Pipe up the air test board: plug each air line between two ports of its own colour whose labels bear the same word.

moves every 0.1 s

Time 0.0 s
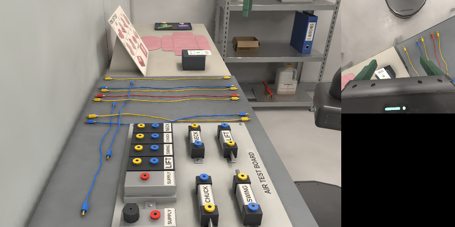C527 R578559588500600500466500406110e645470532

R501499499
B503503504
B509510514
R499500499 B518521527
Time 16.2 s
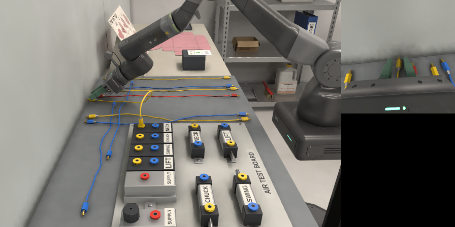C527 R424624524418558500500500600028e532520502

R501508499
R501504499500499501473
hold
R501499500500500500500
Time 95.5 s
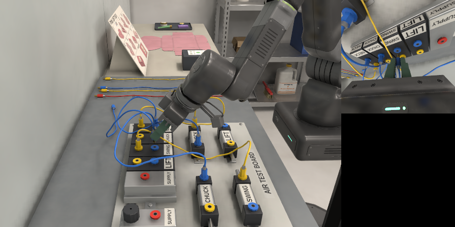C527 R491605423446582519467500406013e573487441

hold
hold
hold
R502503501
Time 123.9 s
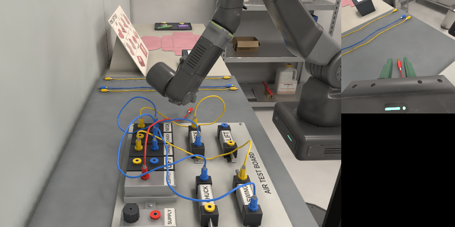C527 R517615501536558573588504453028e545503458

R505515509499492494500
R503510505499495497500
R502504502500498499500
hold
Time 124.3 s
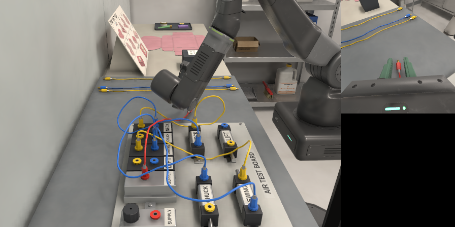C527 R518619503534557575591500459028e542506458

hold
R500500500
R500504500
R500512501500499500500
R500517501
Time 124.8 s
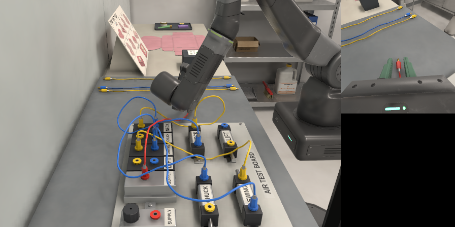C527 R517621503534557575591500459028e541507457

R501516500
R501511500500500501500
R501506500
R501502500500500500473
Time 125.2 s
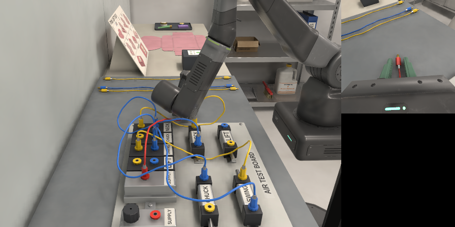C527 R517626503533557575591500459028e538511457

hold
hold
R501500501
hold
hold
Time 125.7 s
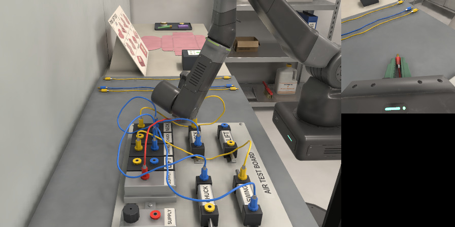C527 R517627502533557575591500459013e538511457

R501493499499500500500
R500480496498499500500
R499465492495498499500
R497453486492498497500
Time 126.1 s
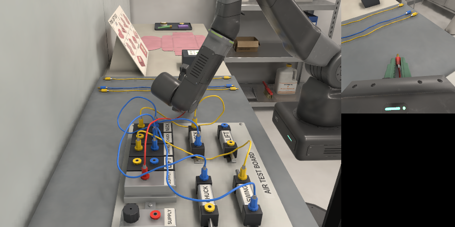C527 R517619501533560573592498461013e543505457

R495445481490497496500
R495443476488495496500
R495444472486494496500
R494446468485493496500
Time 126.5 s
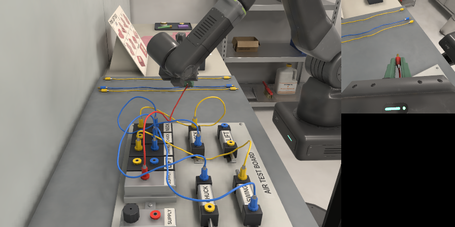C527 R515595491531570564594486469013e560489459

R492450462484492496500
R491455456483491497500
R491461451482490498500
R491468447482490498500
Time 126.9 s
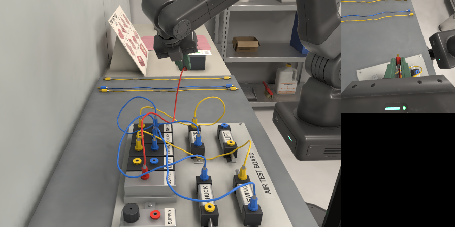C527 R511575472527583549596476487013e573481459

R490475444482490498500
R489481442482490498500
R489486441482490498500
R489491439482490499500
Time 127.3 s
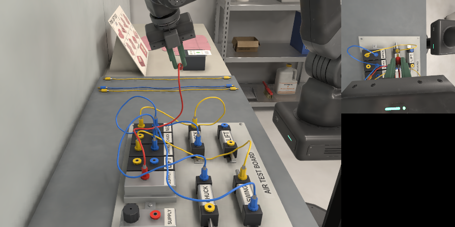C527 R506566447524593529596472509013e575481455

R489495439482490499500
R488498439482490499500
R488502439482490499500
R488506439482490499500
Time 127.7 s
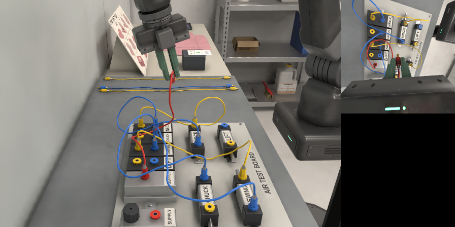C527 R501565420523597508592476531013e571485448

R488509439482490498500
R488513440482490498500
R489519442482489498500
R490524444482489498500
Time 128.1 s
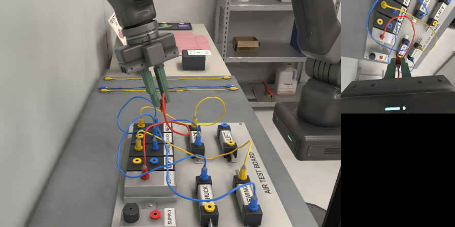C527 R496570393526596487584483551013e563494439

R491531447482489497500
R492540452482489497500
R494546461483490496500
R497547471486492496500
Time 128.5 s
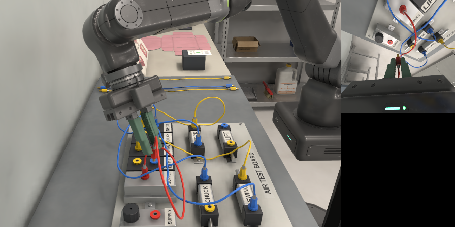C527 R493586372535588469573495568013e553508430

R499544480489494497500
R501539488493495497500
R502530494496497498500
R502520497498499499500
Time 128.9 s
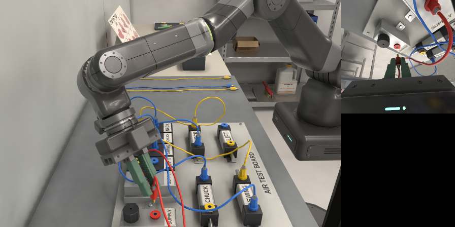C527 R493602365542582462567500574013e547519426

R502511499
hold
hold
hold
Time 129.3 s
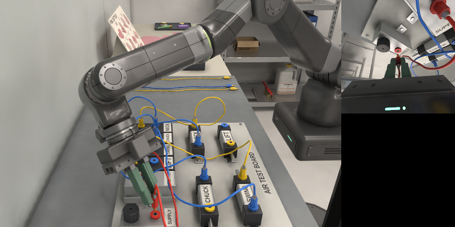C527 R493605365542582462567500574013e546520426

hold
hold
hold
R501502502
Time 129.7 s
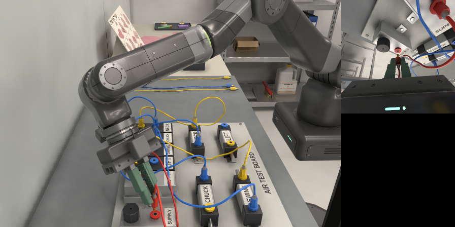C527 R493605365542582462567500574013e546520426

R501506502499499500500
R501508501
R501508501500500500500
R501508501
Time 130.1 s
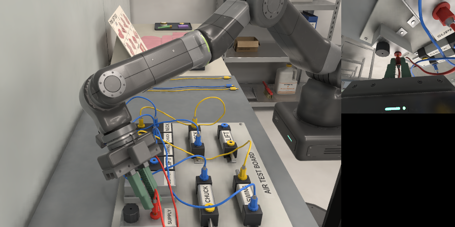C527 R493609365543582462567500574013e545522425

R501510501
R501514501
R501516501
R501515501
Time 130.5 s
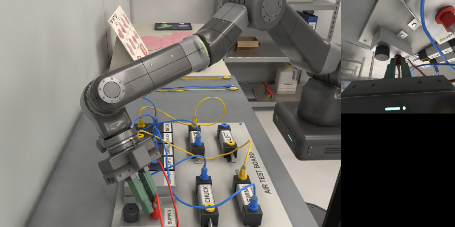C527 R493611365543581461567501574013e544524425

R501511501
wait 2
R501505501
R501499501
R501498501
